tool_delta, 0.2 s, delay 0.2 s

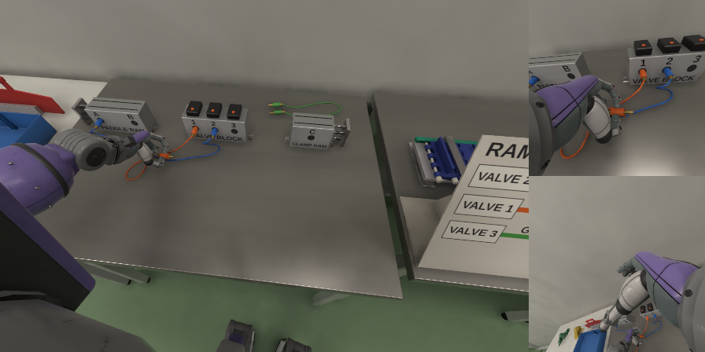R -11 -9 258, -93 23 28, 29 1 96, 96, tips 15 -12 123, 21 106 124, 4 106 125, -13 107 122. L -286 535 408, 43 90 3, 20 -6 -98, 0, tips 15 -36 106, 25 -57 107, 7 -44 63, -10 -42 56. Base. Head 16 57. Camera 564, 0 84 55, 100 0 0

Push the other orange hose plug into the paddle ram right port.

L465468475515497468499t504488493i496511493m500500500r500500500 B500500500
